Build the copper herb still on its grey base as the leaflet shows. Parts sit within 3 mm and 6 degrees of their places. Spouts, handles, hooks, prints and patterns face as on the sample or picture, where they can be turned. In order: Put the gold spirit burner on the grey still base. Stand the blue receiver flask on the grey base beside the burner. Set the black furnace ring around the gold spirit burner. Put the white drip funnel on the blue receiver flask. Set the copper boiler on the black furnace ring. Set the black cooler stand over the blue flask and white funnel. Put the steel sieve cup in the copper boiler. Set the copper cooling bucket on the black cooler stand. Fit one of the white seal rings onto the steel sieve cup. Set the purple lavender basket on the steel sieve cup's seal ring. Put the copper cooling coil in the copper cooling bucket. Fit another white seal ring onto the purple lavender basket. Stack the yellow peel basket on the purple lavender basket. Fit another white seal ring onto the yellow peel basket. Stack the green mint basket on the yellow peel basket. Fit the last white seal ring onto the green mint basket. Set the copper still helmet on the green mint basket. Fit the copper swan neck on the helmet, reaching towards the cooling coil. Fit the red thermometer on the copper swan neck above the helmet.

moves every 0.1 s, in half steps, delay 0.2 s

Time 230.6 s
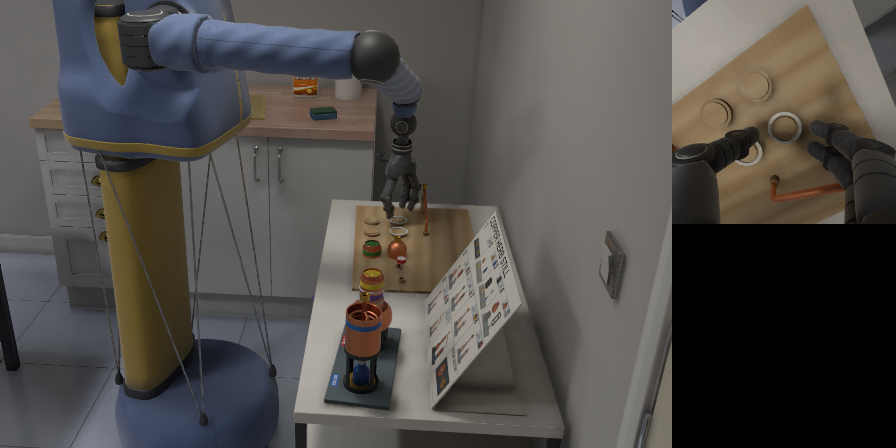C526 R551733762500600500565500576062t500457676i515542678m485542678e520599672

R499530502
R499522502
R499512502
hold
hold
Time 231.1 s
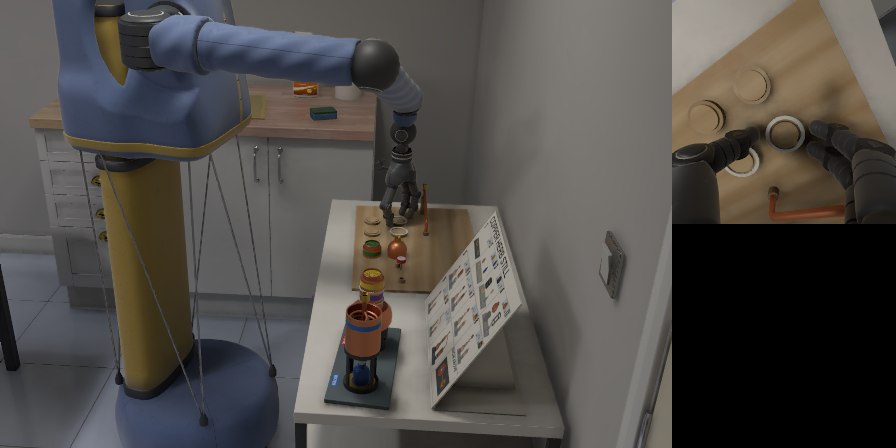C526 R551740762500600500565500576062t500457676i515542678m485542678e521603673

hold
Rt500504500i500495500m500496500
hold
Rt500504500i500495500m500496500
Rt500504500i500495500m500496500
Rt500504500i500495500m500496500
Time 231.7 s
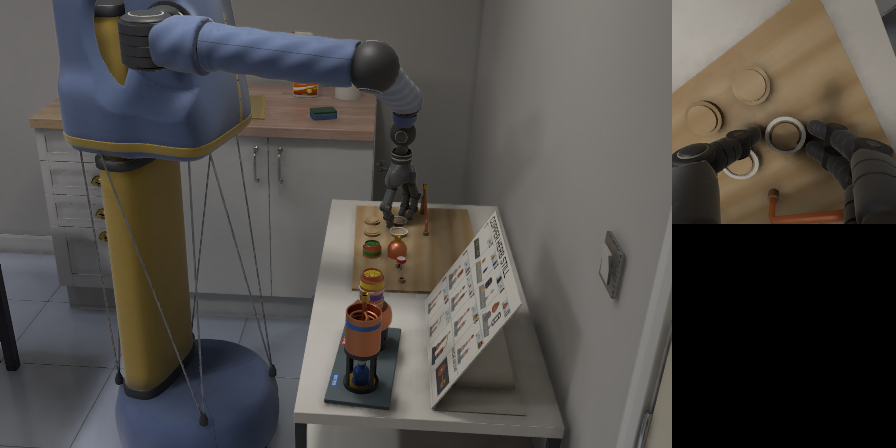C526 R551740762500600500565500576056t500460676i515538678m485539678e521604673

Rt500504500i500495500m500496500
Rt500504500i500495500m500496500
Rt500499500i500500499m500496500
Ri500500499m500496500
Rt500503499i500498499m500499500
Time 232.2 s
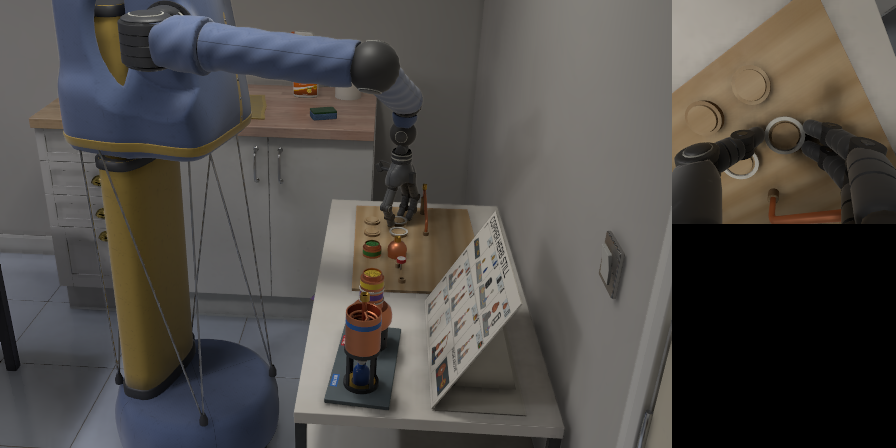C526 R551740762500600500565500576047t500464676i515533678m485535678e521604673

Rt500505499i500497500m500501500
hold
Rm500499500
Rt500503500
hold
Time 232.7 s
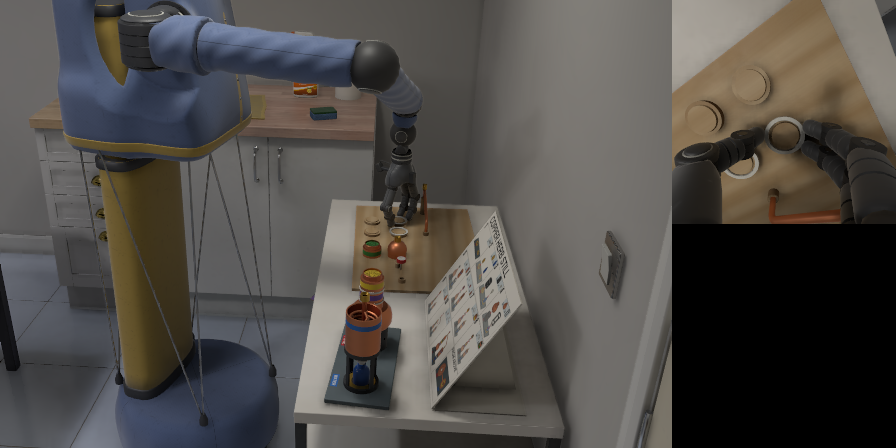C526 R551740762500600500565500576047t500464676i515533678m485535678e521604673

hold
R500488503
R499476502
R499454502
R497434500
R495412493
R493400481499498502500e487434473
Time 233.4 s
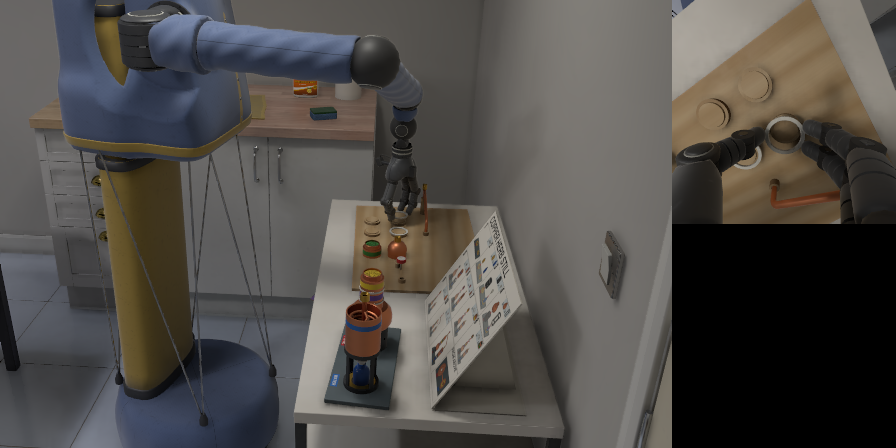C526 R551731762500600500565500576047t500464677i515533678m485535678e520598671

R490406457e477432450
R484424433499496502500e469444435
R481446412500494500500e461460418
R479468399499494502500e454474407
R477480392499496502500e450480408
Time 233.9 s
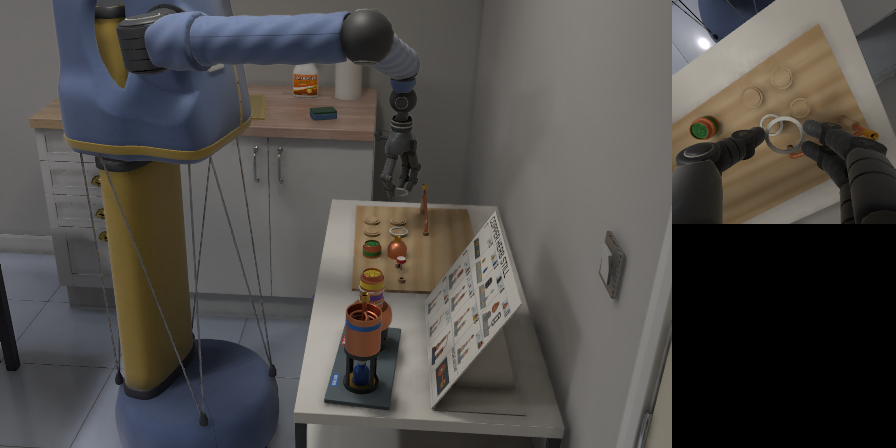C526 R548710748501600500562500578047t500464677i515533678m485535678e513582656

R479480394499496502500e446480410
R479478394499494502500e442480412
R477480392499494502500e439486415
R479480394499494502500e433484412
R479478394499494502500e431484418
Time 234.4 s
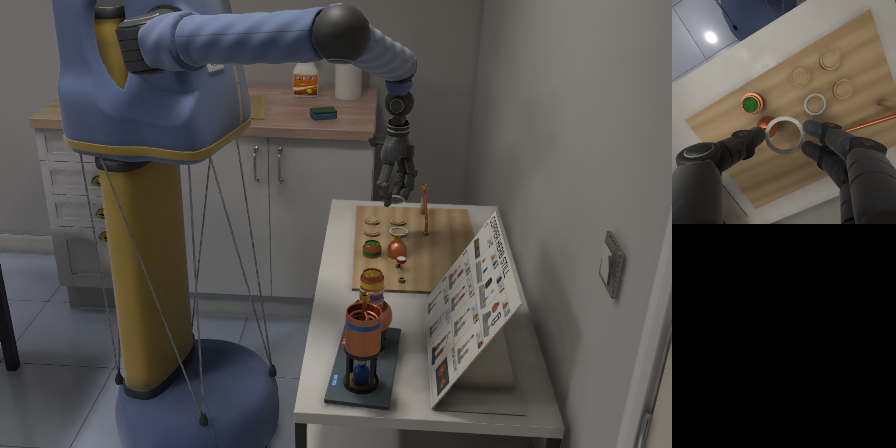C526 R542705718500600500558500581047t500464677i515533678m485535678e498577631

R478478395499494502500e430484425
R479478394499494502500e427486428
R479478394e425486431
R479480394498496499500e420490433
R479478394498494499500e419492437
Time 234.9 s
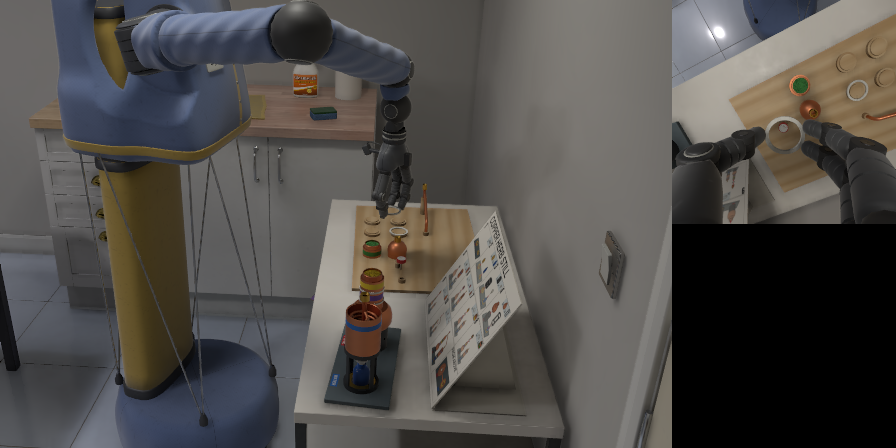C526 R537700689500600500554500584047t500464677i515533678m485535678e478572611

R478478395499494502500e421494441
R479476394499494502500e421494447
R479478394497494500500e420494451
R477478392497494500500e420498454
R477478392499494502500e421498457
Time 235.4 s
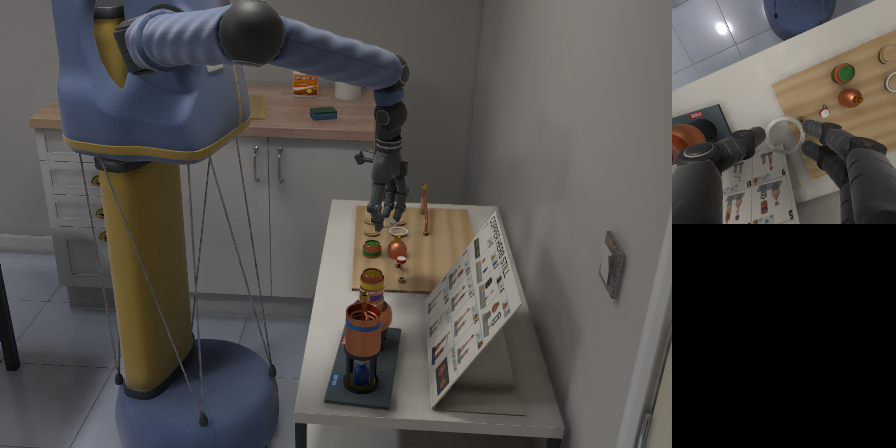C526 R532695663500600500550500587047t500464677i515533678m485535678e460570598

R479478394499496502500e425502461
R479478394497496500500e428504466
R478478395497496500500e430502471
R478478395498496499500e432502475
R479476396498496499500e439504478
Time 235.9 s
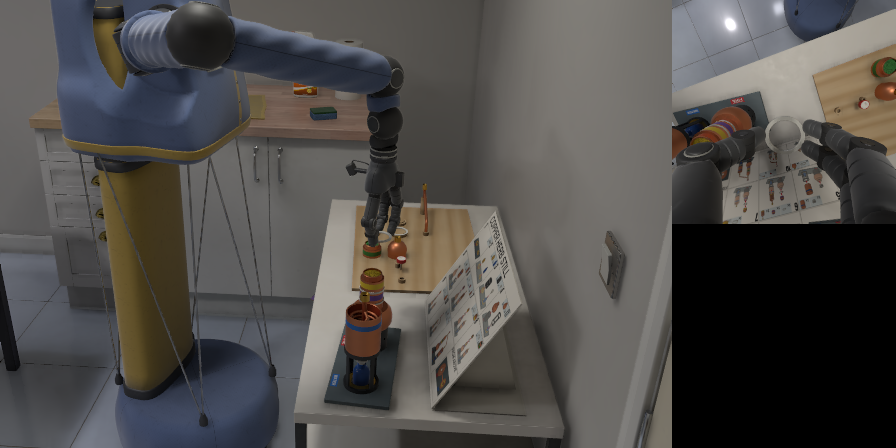C526 R525690631500600500545500589047t500464677i515533678m485535678e435569585

R478480398e445508481
R483490413499498502500e459508486
R487504436e478512492
R493516462497500500500e490514494
R496524483e498516496
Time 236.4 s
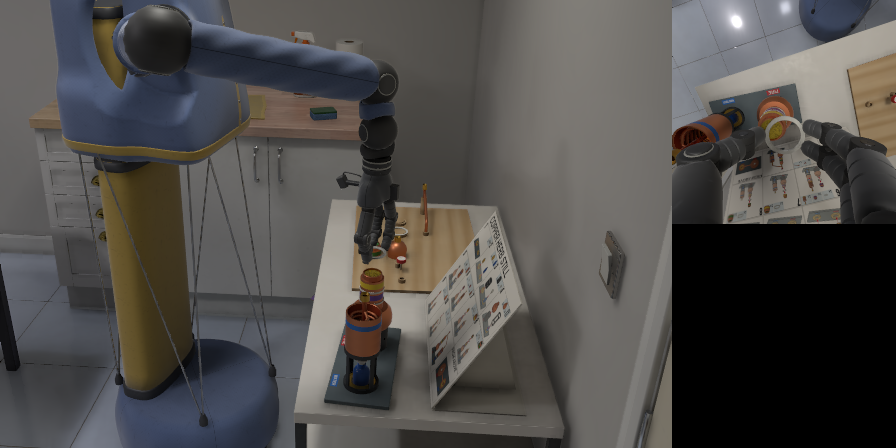C526 R520687606499600501543500590047t500464677i515533678m485535678e421570580

R497520497
R497512503
R499504504
hold
hold
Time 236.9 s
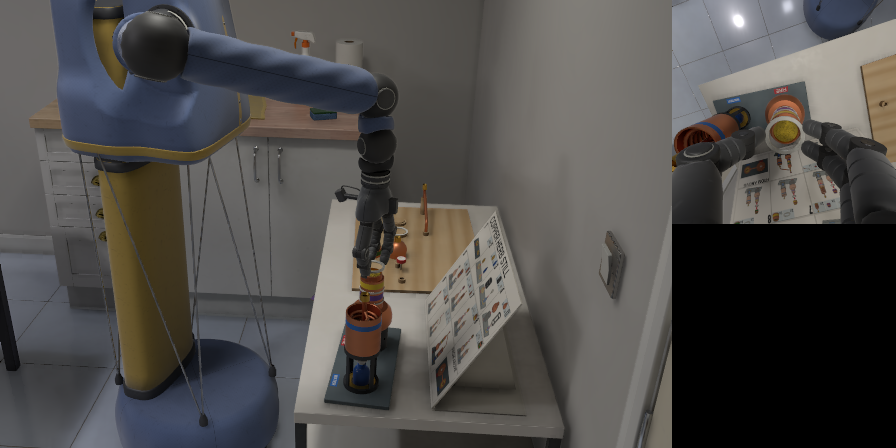C526 R520692603500600500543501590047t500464677i515533678m485535678e421572580

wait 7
R499496504
hold
hold
R497496503
hold
R499504502
R500512503502500501500
R500518503
R500520503
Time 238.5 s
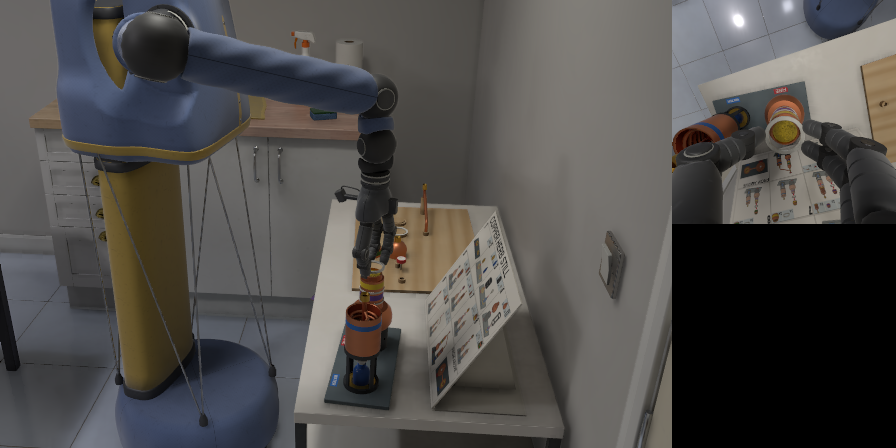C526 R520693603500600500543501590047t500464677i515533678m485535678e421573580

R499516502
R497510503
hold
hold
hold
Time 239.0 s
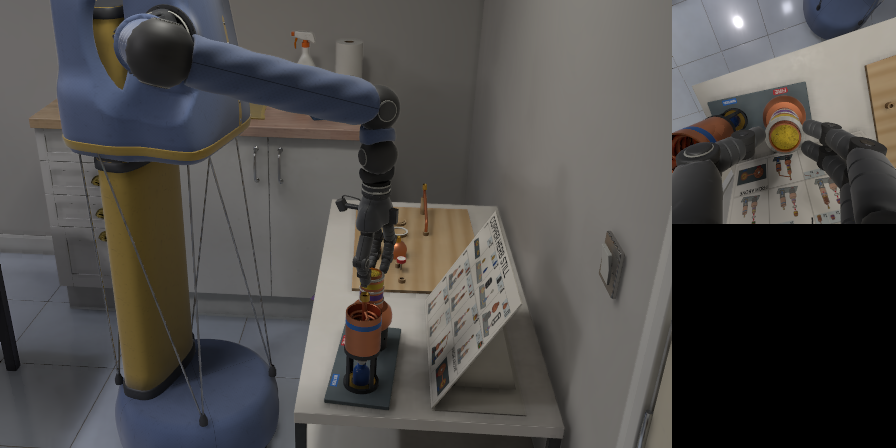C526 R520698603499600500543500590047t500464677i515533678m485535678e422575580

R499498502
hold
hold
Rt500501500i500498500m500499500
Rt500501500i500499500m500499500
Rt500498500i500502500m500502500
Rt500497500i500503500m500503500
Rt500496500i500504500m500505500
Rt500494500i500507500m500506500
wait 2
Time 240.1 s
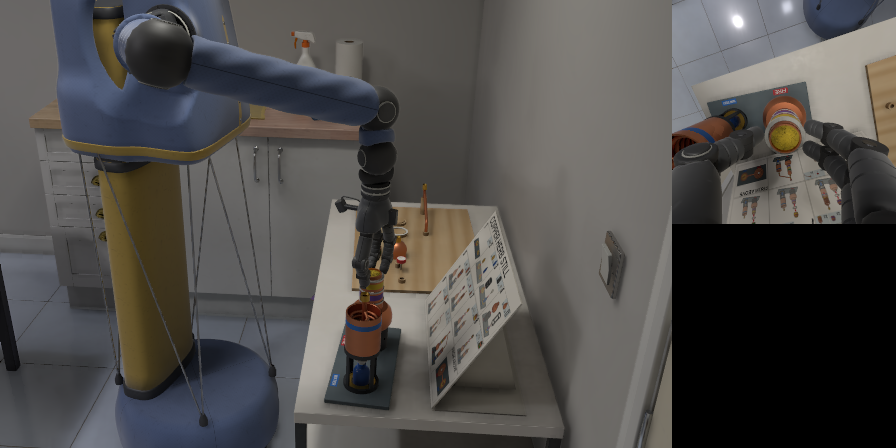C526 R520698603499600500543500590054t500461677i515537678m485538678e422575580

hold
R500496503
hold
hold
hold
R497486503
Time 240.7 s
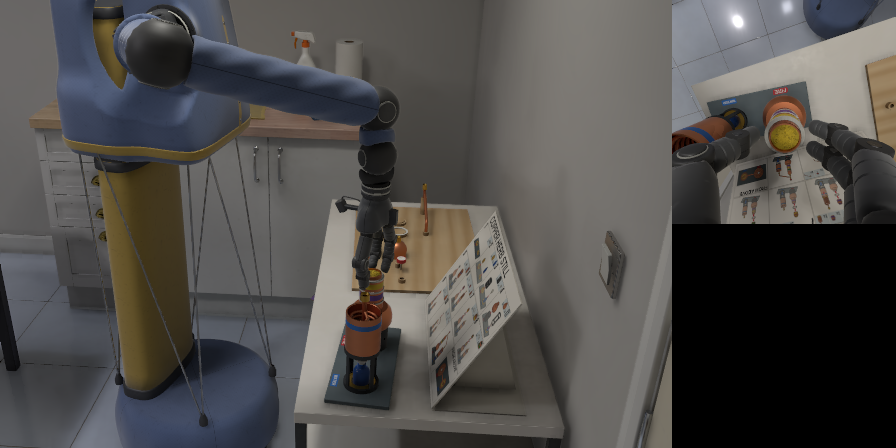C526 R520698603499600500543500590062t500457677i515542678m485542678e422575580

R499472504
R501448508e495478503
R500430518e498470506
R502432547e506472508
R504452578e522478511
R506486596e536488513
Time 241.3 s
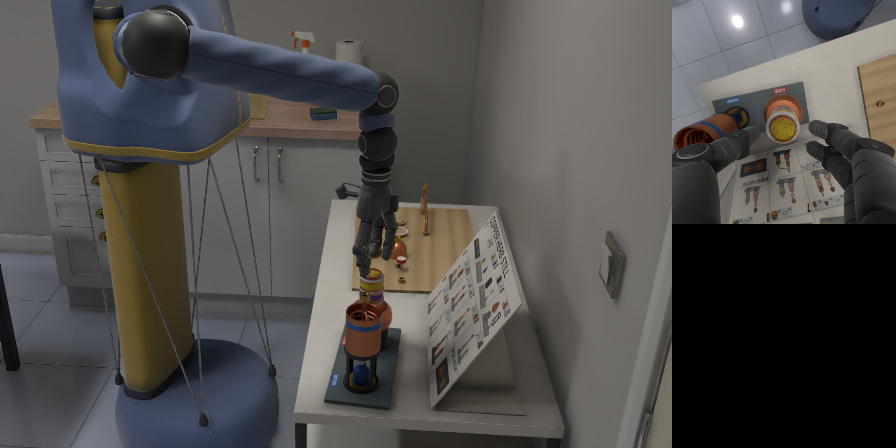C526 R520687606500600500543500590062t500457677i515542678m485542678e421569581

R507516602
R505534603502498501500
R505538600e555514516
R502540600501498498500e559514520
R504538602e561516522
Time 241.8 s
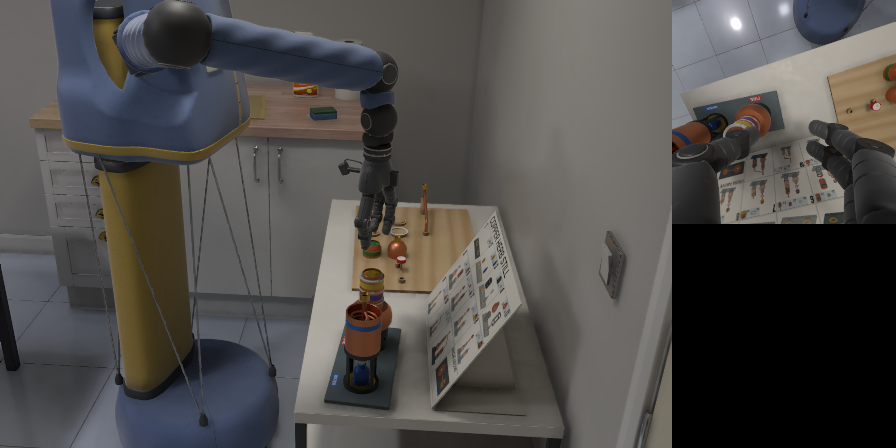C526 R522687628499600500543501590062t500457677i515542678m485542678e431568584

R504538602501498498500e564520524
R505538600e567524527
R506538599e569522531
R505540600e572522536
R505540600501498498500
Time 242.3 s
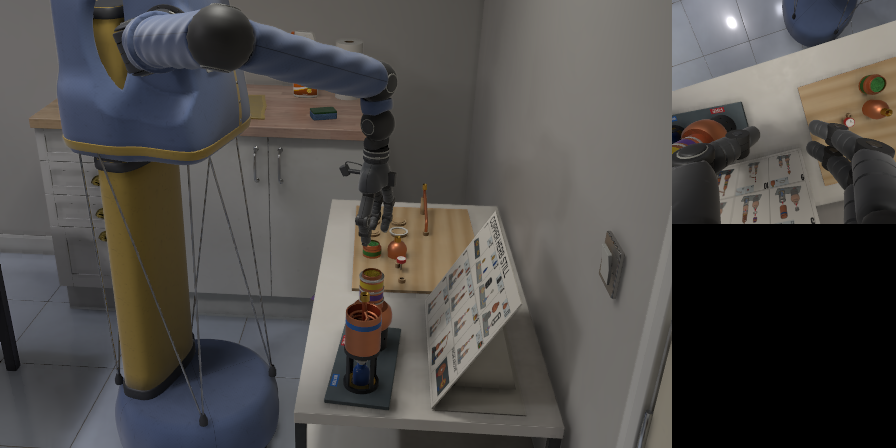C526 R524699657500600499542501591062t500457677i515542678m485542678e453572593

R505540600
R504538599500498500500
R504538599e574528549
R505540600501498498500e573528556
R506540599e569534555
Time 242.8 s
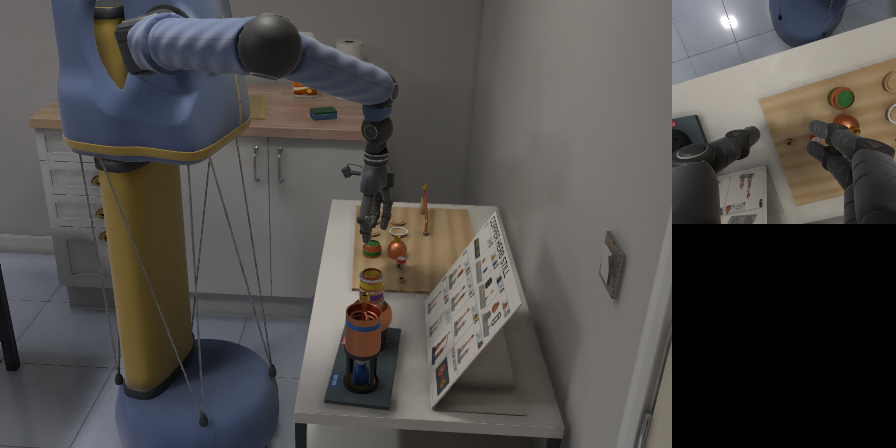C526 R526711683499600499540501592062t500457677i515542678m485542678e475579606

R505544595e564542554
R504544586e559542554
R502544568
R502538547
R500526524
